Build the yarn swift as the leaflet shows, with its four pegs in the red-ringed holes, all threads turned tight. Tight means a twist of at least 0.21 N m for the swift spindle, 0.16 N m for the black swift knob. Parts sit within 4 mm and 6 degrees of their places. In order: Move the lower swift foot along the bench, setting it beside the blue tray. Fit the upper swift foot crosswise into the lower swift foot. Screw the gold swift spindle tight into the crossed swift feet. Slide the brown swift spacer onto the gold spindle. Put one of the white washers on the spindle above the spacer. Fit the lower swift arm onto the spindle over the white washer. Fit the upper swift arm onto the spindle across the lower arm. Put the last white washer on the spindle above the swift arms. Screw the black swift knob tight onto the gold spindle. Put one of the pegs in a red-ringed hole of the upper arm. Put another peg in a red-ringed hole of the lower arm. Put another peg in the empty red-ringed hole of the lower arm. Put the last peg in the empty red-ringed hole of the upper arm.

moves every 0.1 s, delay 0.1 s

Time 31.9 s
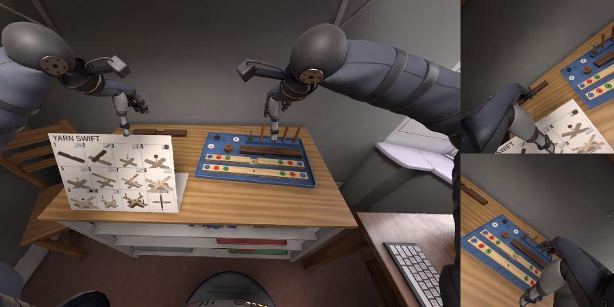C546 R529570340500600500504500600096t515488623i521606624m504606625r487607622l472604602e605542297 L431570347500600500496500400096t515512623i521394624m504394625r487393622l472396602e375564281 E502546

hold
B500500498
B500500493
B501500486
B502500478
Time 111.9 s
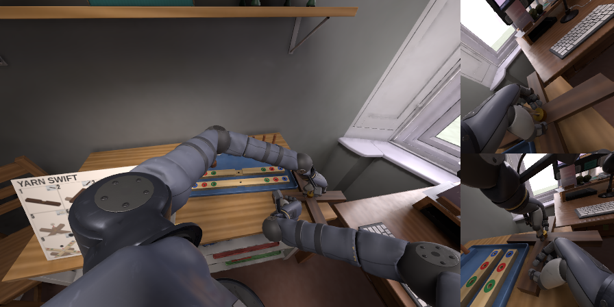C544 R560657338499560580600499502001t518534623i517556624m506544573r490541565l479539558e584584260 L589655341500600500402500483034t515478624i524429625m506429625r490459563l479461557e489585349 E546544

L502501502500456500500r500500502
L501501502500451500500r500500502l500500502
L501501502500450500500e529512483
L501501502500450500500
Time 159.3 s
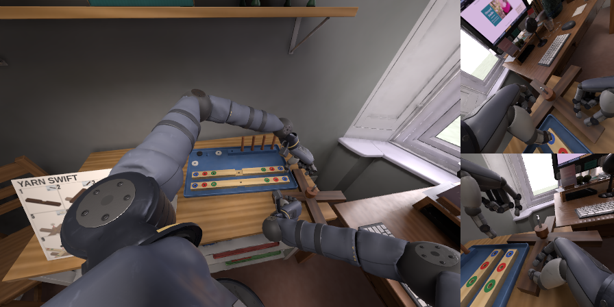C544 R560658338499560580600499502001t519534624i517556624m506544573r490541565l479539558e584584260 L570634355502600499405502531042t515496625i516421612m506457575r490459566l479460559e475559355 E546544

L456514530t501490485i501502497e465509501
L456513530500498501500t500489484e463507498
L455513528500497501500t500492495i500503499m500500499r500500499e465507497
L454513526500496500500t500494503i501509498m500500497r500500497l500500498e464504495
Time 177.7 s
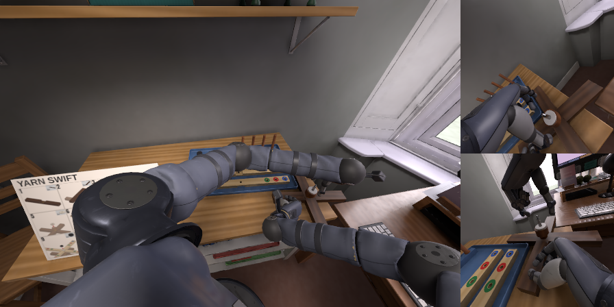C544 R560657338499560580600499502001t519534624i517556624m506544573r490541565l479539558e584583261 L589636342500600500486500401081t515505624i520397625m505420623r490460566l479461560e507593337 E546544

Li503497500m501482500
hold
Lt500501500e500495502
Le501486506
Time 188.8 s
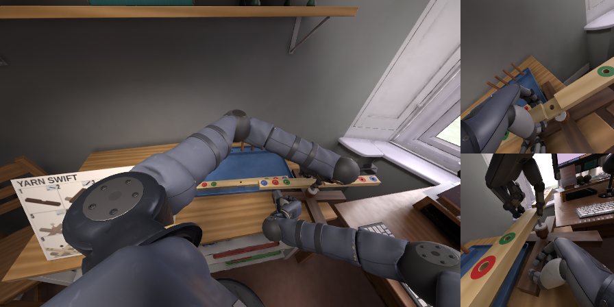C544 R560657338499560580600499502001t519534624i517556624m506544573r490541565l479539558e584583260 L581633341508600500504500400030t515475625i524431626m506430625r490457556l478459551e505570345 E546544

L500507502
L500508502500501501500
L501508501
L501508501499500500500
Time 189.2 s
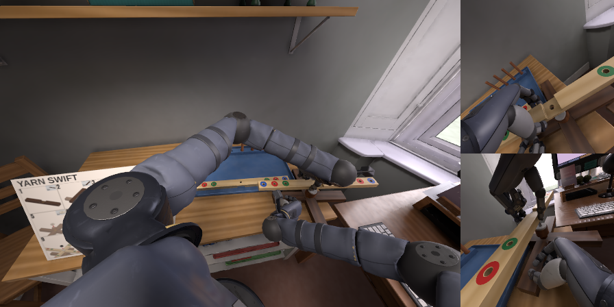C544 R560657338499560580600499502001t519534624i517556624m506544573r490541565l479539558e584583260 L581636341507600500503500400030t515475625i524431626m506430625r490457556l478459551e505571345 E546544

L501508501
L501507502
L501505501
L501503501
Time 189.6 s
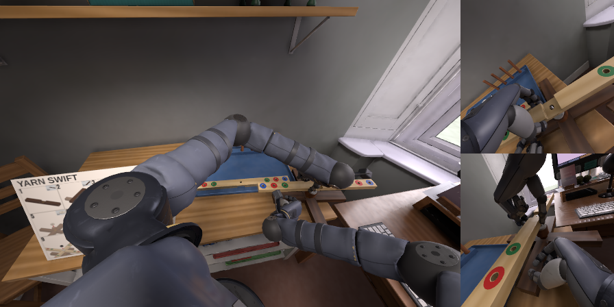C544 R560657338499560580600499502001t519534624i517556624m506544573r490541565l479539558e584583260 L581639341507600500503499400030t515475625i524431626m506430625r490457556l478459551e505573345 E546544

hold
hold
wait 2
L501503502
L501505502
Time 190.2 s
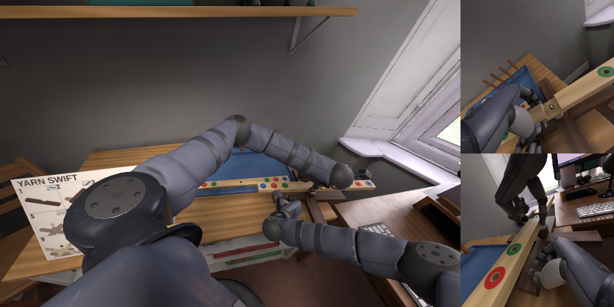C544 R560657338499560580600499502001t519534624i517556624m506544573r490541565l479539558e584583260 L581639341507600500503499400030t515475625i524431626m506430625r490457556l478459551e505573345 E546544

L500509502
L501511502500500499500
L501510502
L501507501
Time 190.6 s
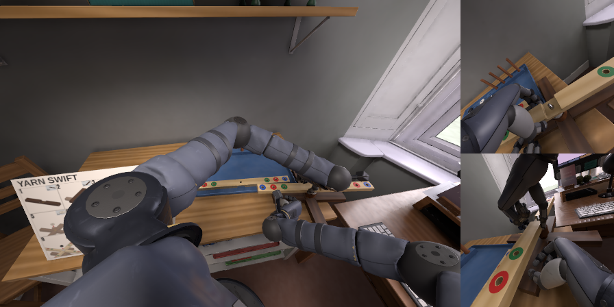C544 R560657338499560580600499502001t519534624i517556624m506544573r490541565l479539558e584583261 L581642342508600500503499400030t515475625i524431626m506430625r490457556l478459551e505575344 E546544

hold
L501502501t504472491i497517495m500513496
Lt501490498i499506499m500505499
Lt500501500i500499500m500499500
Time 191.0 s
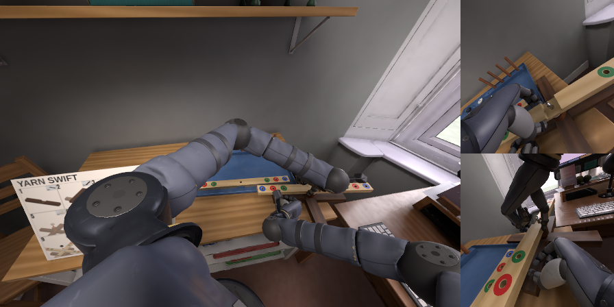C544 R560657338499560580600499502001t519534624i517556624m506544573r490541565l479539558e584583261 L581644341508600500503499400030t515475625i524431626m506430625r490457556l478459551e505576344 E546544

Lt500502500i501498500m500498500
Lt500502500i500497500m500497500
Lt500503500i500496500m500496500
Lt500508500i500494500m500492500r500502504l500500503
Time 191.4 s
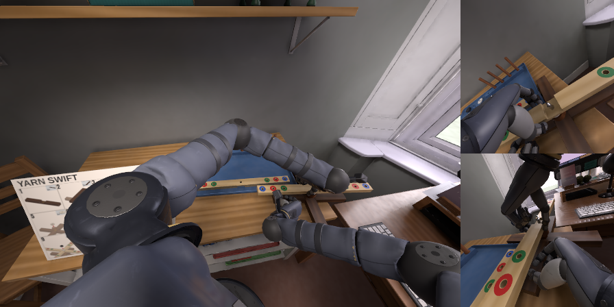C544 R560657338499560580600499502001t519534624i517556624m506544573r490541565l479539558e584583261 L581644341508600500503500400035t515478625i524428626m506428625r490457556l478459551e505576344 E546544

Lt500505500m500495500r500501504l500501503
Li500498500m500499500r500502507l501502506
Ll500501504
Lt500499500r500500504l500500503
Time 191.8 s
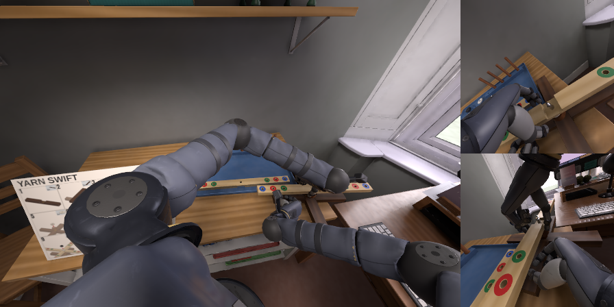C544 R560657338499560580600499502001t519534624i517556624m506544573r490541565l479539558e584583261 L581644341508600500503499400047t515484625i524423626m506422625r490459560l478460554e505576344 E546544

Li499501499r500500502l500500502
Lr500500502
hold
Lr500500502l501500501
L501500502
L501491502
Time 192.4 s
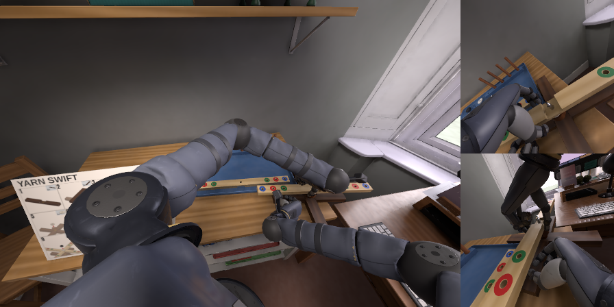C544 R560657338499560580600499502001t519534624i517556624m506544573r490541565l479539558e584583261 L581644341508600500503499400045t515483625i523424625m506423625r490460565l478460559e505576344 E546544

L500481502
L497471502e497482505
L491467503500500501500e491479508
L476474508500499501500e478483513
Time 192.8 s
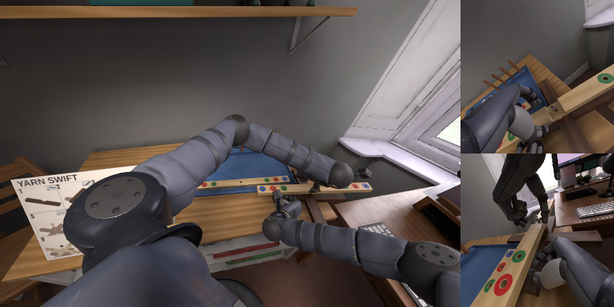C544 R560657338499560580600499502001t519534624i517556624m506544573r490541565l479539558e584583260 L580636341508600500503500400045t515483625i523424625m506423625r490459566l479460559e504572346 E546544

L460487512500499502500e464490517
L450497514500499502500e456496517
L449503514499499502500e453497515
L449506514499499502500e454498511
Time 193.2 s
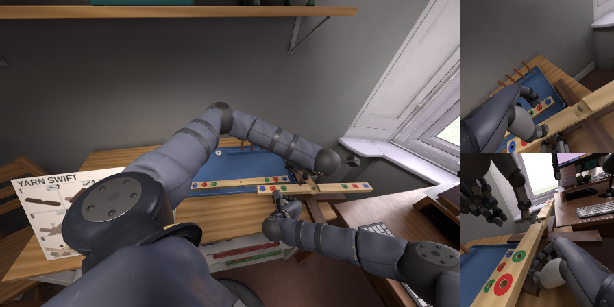C544 R560657338499560580600499502001t519534624i517556624m506544573r490541565l479539558e584583261 L565628345506600501504500400045t515483625i523424625m506423625r490459566l479460559e490567352 E546544

L450507514500499502500e453499508
L450508513500499502500e452500505
L450509513499498502500e452499502
L450511514e449498499
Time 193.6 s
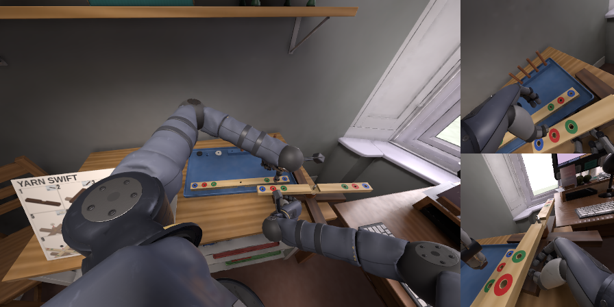C544 R560657338499560580600499502001t519534624i517556624m506544573r490541565l479539558e584583261 L543630351504600501506500400045t515483625i523424625m506423625r490459566l479460559e469566356 E546544

L450511514499499502500
L450512513500499502500
L452514513500499502500
L457518512500499502500
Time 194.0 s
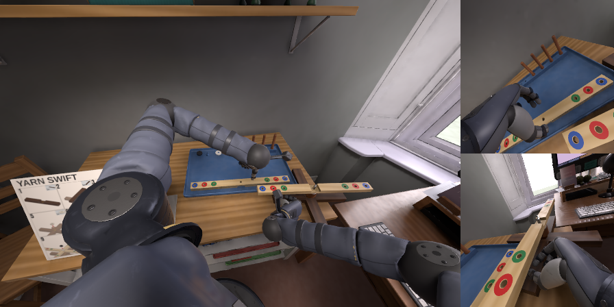C544 R560657338499560580600499502001t519534624i517556624m506544573r490541565l479539558e584583261 L521634356502600500508500400045t515483625i523424625m506423625r490459566l479460559e447566354 E546544

L465521510
L478522507
L489519504
L497512503
